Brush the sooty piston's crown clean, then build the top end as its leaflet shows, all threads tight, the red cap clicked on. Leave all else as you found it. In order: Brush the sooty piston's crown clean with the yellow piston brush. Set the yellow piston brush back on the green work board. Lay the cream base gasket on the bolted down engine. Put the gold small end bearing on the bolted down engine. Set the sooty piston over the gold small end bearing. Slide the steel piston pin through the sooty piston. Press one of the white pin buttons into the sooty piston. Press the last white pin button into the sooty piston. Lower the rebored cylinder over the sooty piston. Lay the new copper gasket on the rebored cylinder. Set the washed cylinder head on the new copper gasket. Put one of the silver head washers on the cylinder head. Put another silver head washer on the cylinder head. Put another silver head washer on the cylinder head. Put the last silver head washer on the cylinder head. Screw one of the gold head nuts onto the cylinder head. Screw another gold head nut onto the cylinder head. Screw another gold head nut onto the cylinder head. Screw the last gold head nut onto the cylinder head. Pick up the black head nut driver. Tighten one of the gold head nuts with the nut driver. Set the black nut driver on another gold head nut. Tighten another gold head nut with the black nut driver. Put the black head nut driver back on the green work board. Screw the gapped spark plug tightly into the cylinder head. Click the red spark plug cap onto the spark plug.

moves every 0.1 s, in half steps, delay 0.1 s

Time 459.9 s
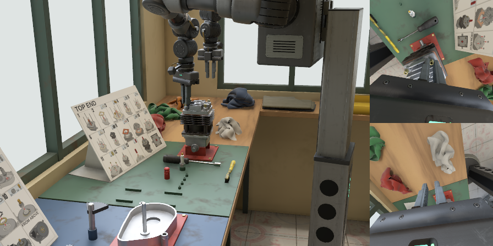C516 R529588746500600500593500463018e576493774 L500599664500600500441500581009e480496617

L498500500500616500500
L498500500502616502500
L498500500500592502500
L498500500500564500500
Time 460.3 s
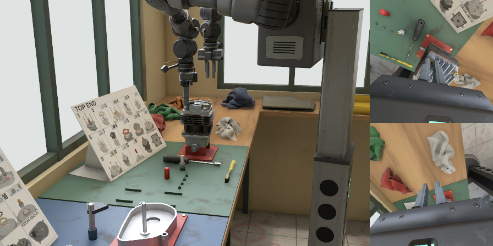C516 R529588746500600500593500463018e577493774 L500599664500600500513500599009e482491620

L498500500500546500500
L498500500502540500500
L498500500502540502500e507484507
L500500500500544500500
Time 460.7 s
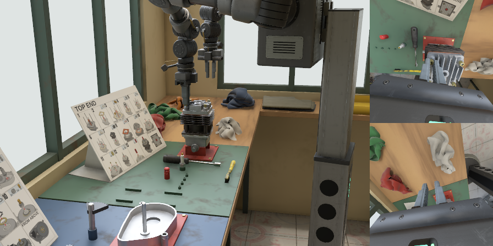C516 R529588746500600500593500463018e577493774 L500599664500600500541500591009e482490620

L500500502500568500500
L500500502500596500500e502496502
L500500502500616502500
L500500502500616502500e496506498
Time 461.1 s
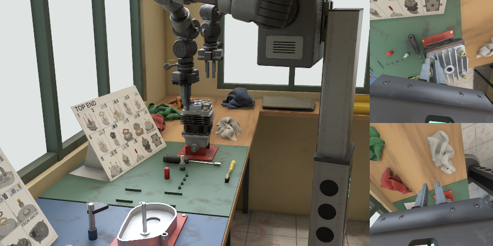C516 R529588746500600500593500463018e576493774 L500599664500600500581500559009e484487622

L500500502500592500500
L500500502502566500500
L500500502502546500500
L500500502502540500500
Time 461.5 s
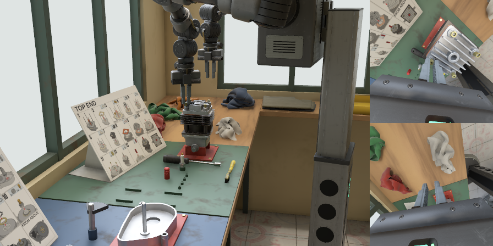C516 R529588746500600500593500463018e576493774 L500599664500600500600500507009e484487622

L500500502500540500500
L500500502500544500500e496504496
L500500502500568500500e496504496
L500500502500596500500e493510493
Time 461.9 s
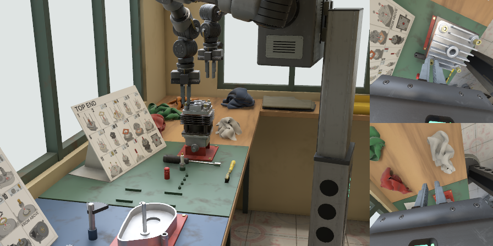C516 R529588746500600500593500463018e576493774 L500599664500600500598500479009e484487622

L500500502500616500500e498506500
L500500502500616500500
L500500502502592500500e500496498
L500500500502564500500e495506493
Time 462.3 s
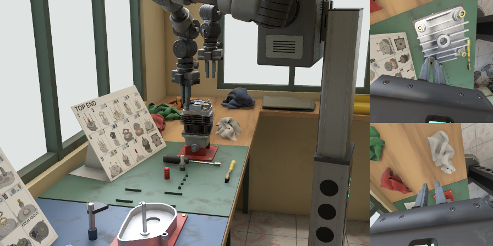C516 R529588746500600500593500463018e576493774 L500599664500600500567500426009e484488622

L500500500500546500500
L500500500500540500500
L502500500500540500500
L502500500500544500500
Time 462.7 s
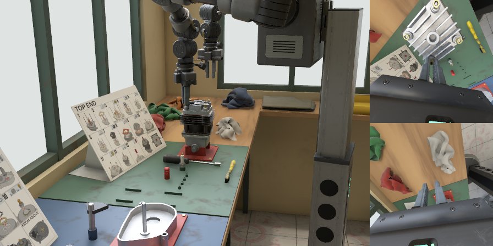C516 R529588746500600500593500463018e576493774 L500599664500600500535500406009e484488621

L502500500500570500500
L502500500500590500500
L502500500500572500500
hold
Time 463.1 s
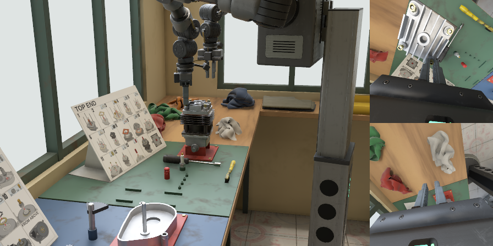C516 R529588746500600500593500463018e576493774 L500599664500600500494500400009e485486623

hold
hold
L500500500500500500506
hold
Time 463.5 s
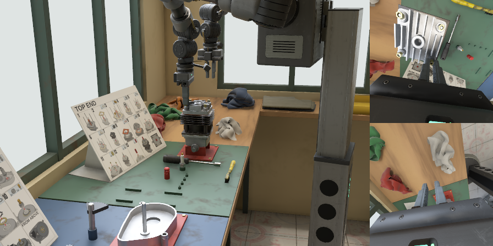C516 R529588746500600500593500463018e576493774 L500599664500600500479500402009e486485623

hold
hold
L500498500500492500500
L500498500500454500500
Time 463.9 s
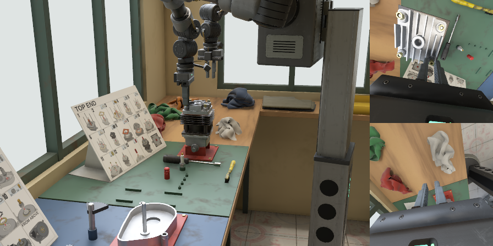C516 R529588747500600500593500463018e576493774 L500599665500600500480500402015e486485623

L500500500500412500500
L500500498500386500500
L500500498500376500500
L500500500500374500500
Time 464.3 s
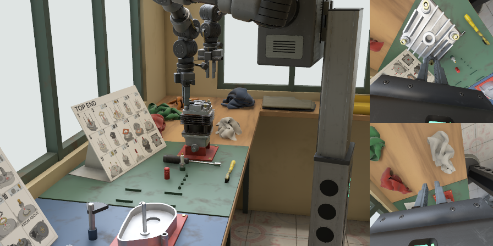C516 R529588747500600500593500463018e576493774 L500599665500600500533500406015e484488622

L500502500500376500500e487524486
L500500500500378500500
L500500500500378500500
L500500500500376500500
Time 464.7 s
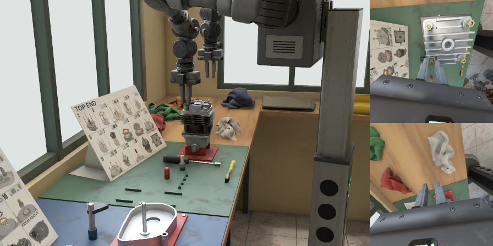C516 R529588747500600500593500463018e576493774 L500599665500600500591500459015e481493619

L500500500500376500500
L500500498500374500500e491522489
L500500498500376500500
L500500498500376500500
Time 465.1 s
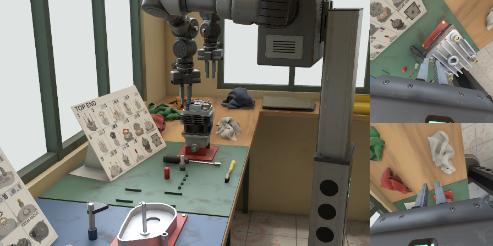C516 R529588746500600500593500463018e576493774 L500599664500600500589500546015e479499616

L500500500500376500500
L500500500500376500500
Re502500500 L500500500500380500500e496522496
L500500500500406500500
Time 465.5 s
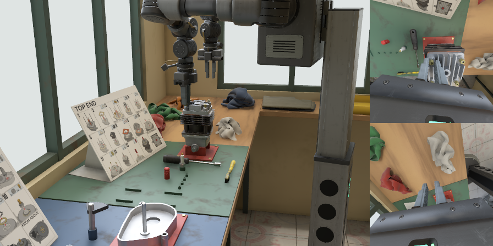C516 R529588746500600500593500463018e576493774 L500599664500600500538500593015e478503614

L500500500500434500500
L502500500500454500500
L502500500500458500500
L500500500500458500500e500492504
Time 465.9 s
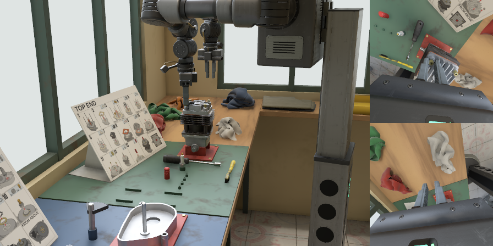C516 R529588747500600500593500463018e577493774 L500599665500600501495499600015e477506614

L498500500500454500500e502484504
L500500500500430500500
Re502502500 L502500498500402498500e500506500
Re500498500 L500498500500382498500e500496500
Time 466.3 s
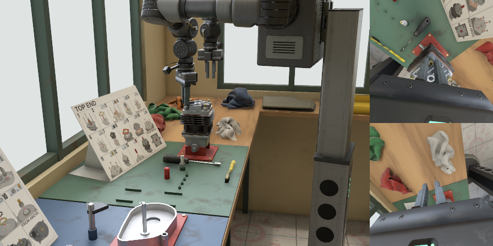C516 R529588747500600500593500463018e577493774 L500599665500600501450499586015e478505614

L500500498500378498500
L500500500500376500500e500498502
L500500498498376500500e500498504
L500498500500376500500
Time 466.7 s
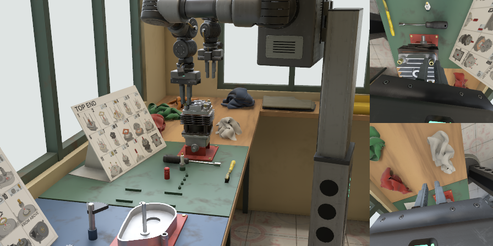C516 R529588746500600500593500463018e576493774 L500599664500600500403500524015e478505614

Re500500500 L502500500500384498500e500504498
L502502500500420500500
hold
L500498500500492500500
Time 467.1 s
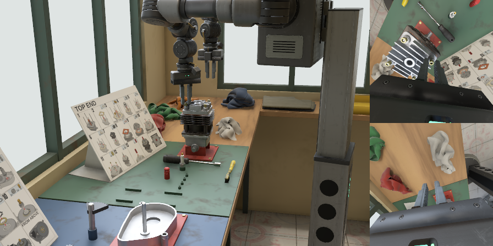C516 R529588746500600500593500463018e576493774 L500599664500600500404500470015e478505614

L500500500500500500493
hold
L500500498
hold
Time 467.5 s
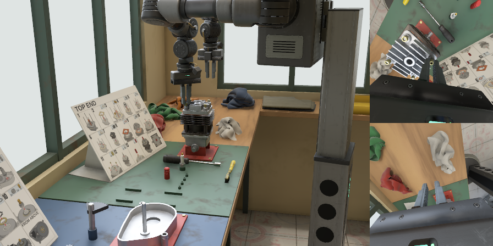C516 R529588746500600500593500463018e576493774 L500599665500600500405500469009e478505614

L500500498500508500500
L500500498500546500500
L500500498500590500500e502478504
L500500498500620500500
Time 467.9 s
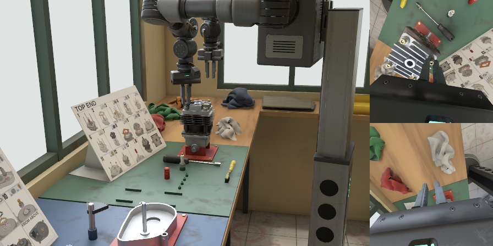C516 R529588747500600500593500463018e576493774 L500599665500600501400500495009e478504614

L500500498500628500500
L500500498500626500500e507470511
L498500500500628502500
L498500500500628502500
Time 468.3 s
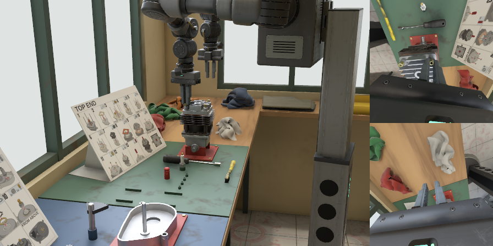C516 R529588747500600500593500463018e576493774 L500599665501600501422500562009e478500615

L498500500500628502500
L498500500500628502500
L498500500500628502500e513466514
L498500500500626500500
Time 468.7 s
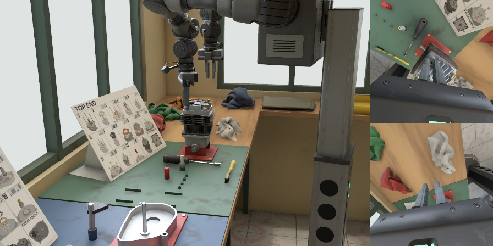C516 R529588746500600500593500463018e576492774 L500599664500600500493500600009e480495618

L498500500500626500500
L498500500500628500500
L498500502502628502500e514472516
L498500502502626502500e507482507
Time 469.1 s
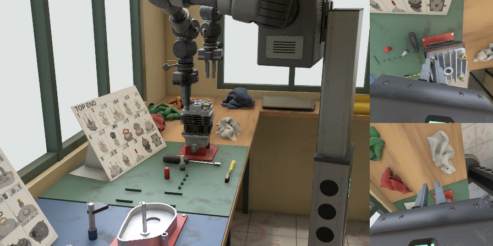C516 R529588746500600500593500463018e576493774 L500599664501600500576500565009e483489621

L498500502502626502500
L498498502500628500500e500502500
L500498502500626500500
L500500502500626500500e496502496
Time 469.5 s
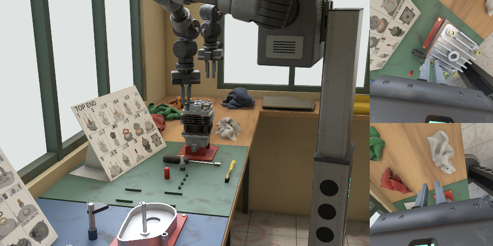C516 R529588746500600500593500463018e576493774 L500599664500600500600500498009e484487622

L500500502502626500500e498502498
L500500502502628500500
L500500502500628500500e498498498
L500500502500628500500e500500500
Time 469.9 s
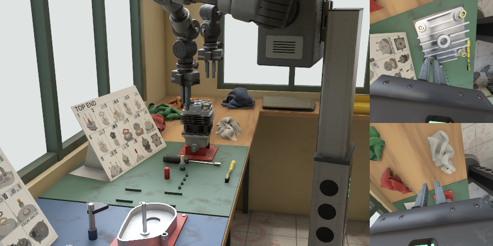C516 R529588746500600500593500463018e576493774 L500599664500600500567500426009e484487622

L500500500500626500500e495504493
L500500500502628500500
L500500500502620500500
L500500500500582502500
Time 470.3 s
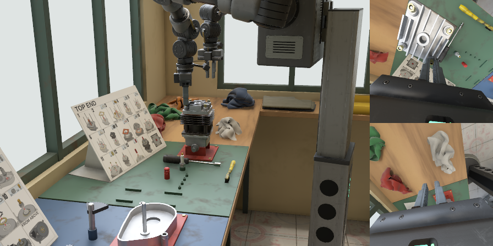C516 R529588746500600500593500463018e576493774 L500599664501600500491501400009e484487621

hold
hold
L500498500500500500500
hold
L500498500500500500506
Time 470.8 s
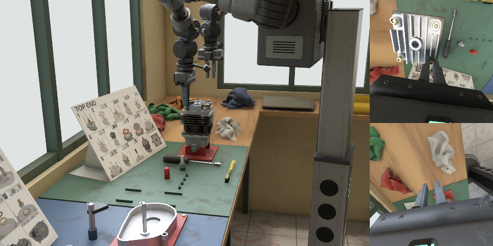C516 R529588746500600500593500463018e576493774 L500599664500600500465500406009e485486623

hold
hold
hold
L500500498500476500500
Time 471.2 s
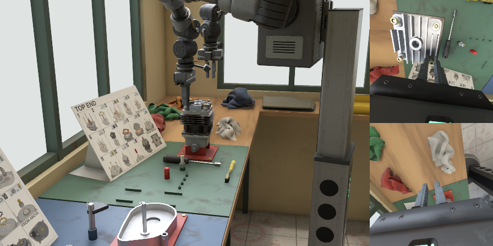C516 R529588747500600500593500463018e576493774 L500599665500600500465500406015e485485623

L500500498500434500500
L500502500500396498500
L502502500500378498500
L500500500500374500500
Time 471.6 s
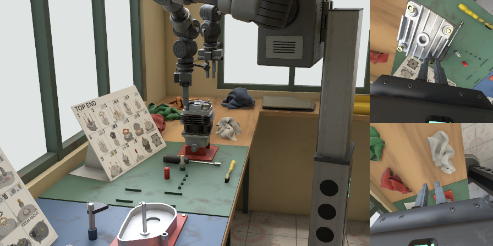C516 R529588747500600500593500463018e576493774 L500599665500600500509500400015e484488622

L500500500500376500500
L500500500500376500500
L500500500500376500500
L502500500500376500500e491520489
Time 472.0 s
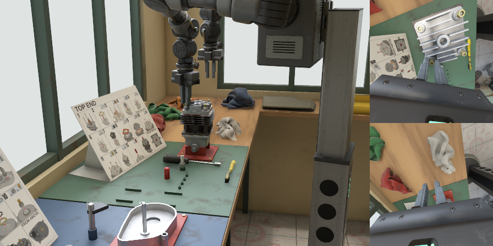C516 R529588747500600500593500463018e576493774 L500599665500600500579500439015e481493618

L500500500500378500500
L500500498500376500500
L500500498500376500500
L502500498500376500500
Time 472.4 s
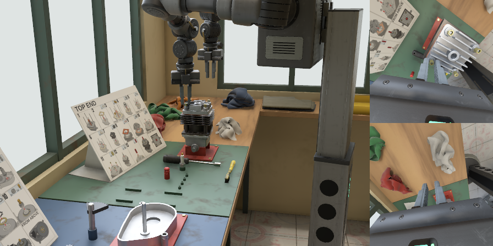C516 R529588747500600500593500463018e577493774 L500599664500600500597500524015e479499616

L500500500500376500500
L500500500500376500500
Re498500500 L500500500500378500500e496522496
L500500500500376500500e498510498
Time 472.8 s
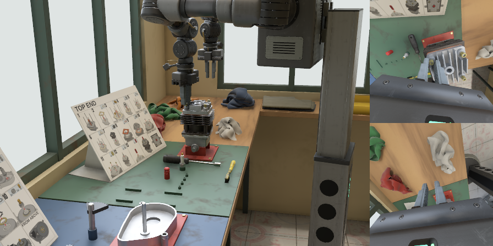C516 R529588746500600500593500463018e577493774 L500599664500600501559500581015e478504614

L500500500500376500500e500498502
L502502500500376498500
Re500500500 L502498500500376498500e500502500
Re500502500 L500500500500376498500e502498502
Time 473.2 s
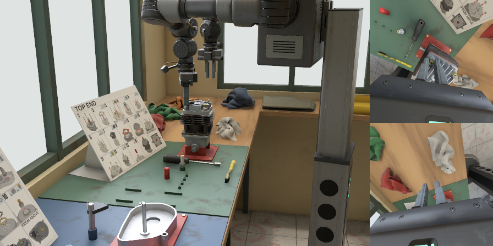C516 R529588747500600500593500463018e577493774 L500599665500600501482499598015e478505614

L498498500498376500500
L500500500500376500500e500496502
L502500498500376500500e500498500
L500500498500376500500
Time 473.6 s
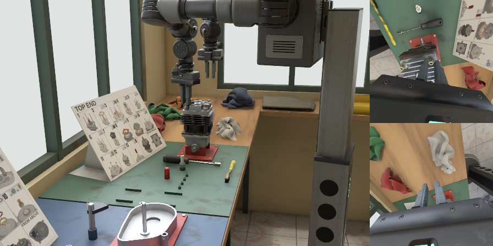C516 R529588746500600500593500463018e577493774 L500599665500600500417500556015e478506614

Re500498500 L500500500500374498500e502496502
L500500500500398498500
L498498500500442500500
hold
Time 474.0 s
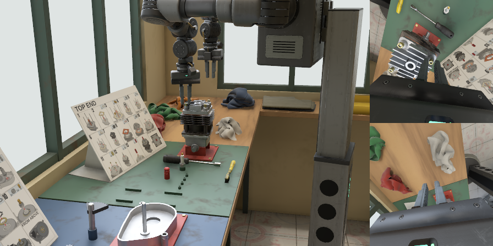C516 R529588746500600500593500463018e577493774 L500599664500600500401500484015e478505614

L500500500
L500500500500502500493
hold
hold
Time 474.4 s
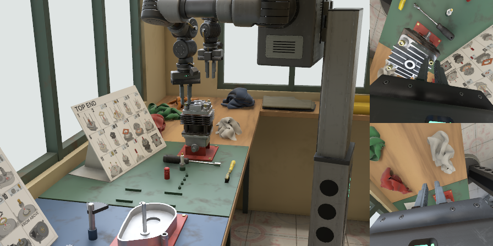C516 R529588747500600500593500463018e577493774 L500599665500600500401500483015e478505614

hold
L500500500500524500500
L500500500500566500500e503482506
L500500500500604500500
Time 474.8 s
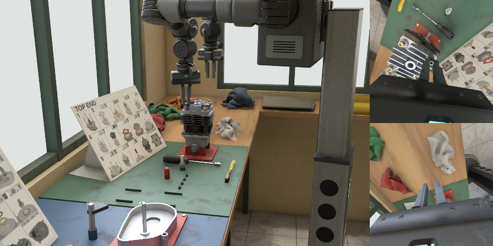C516 R529588746500600500593500463018e577493774 L500599665500600500400500492009e478505614

L500500500500620502500
L500500500500624502500
L498500500500624500500e507470509
L498500500500624500500
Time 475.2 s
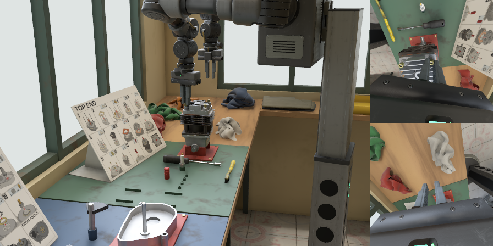C516 R529588746500600500593500463018e577493774 L500599665500600500429500570009e479499616

L498500500500624500500
L498500500500608502500
L498500500500580502500
L498500500502556502500e505482507
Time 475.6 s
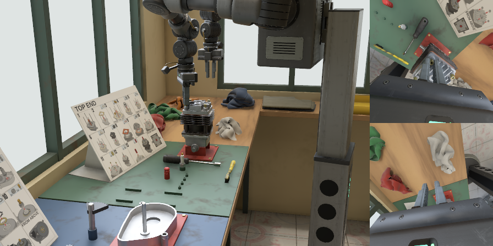C516 R529588746500600500593500463018e577493774 L500599664500600500486500599009e480496617

L498500500502544500500
L498500500500540500500
L498498500500540500500
L498500500500556502500
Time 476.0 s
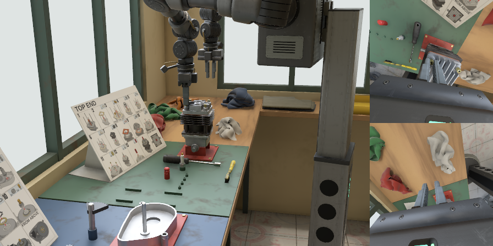C516 R529588746500600500593500463018e577493774 L500599664501600500516500599009e481493618

L498500500500586502500
L498500500500594502500e513474514
L498500502500576500500
L498498502500554500500
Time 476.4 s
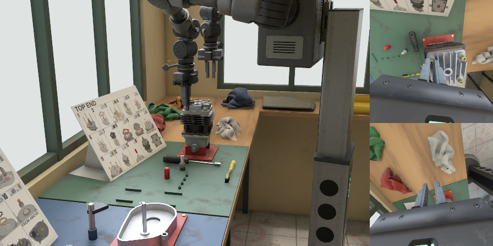C516 R529588746500600500593500463018e577493774 L500599664500600500562500579009e482491620

L498498502500544500500
L498498502502540500500
L498498502502540500500
L500498502502556502500e498498498
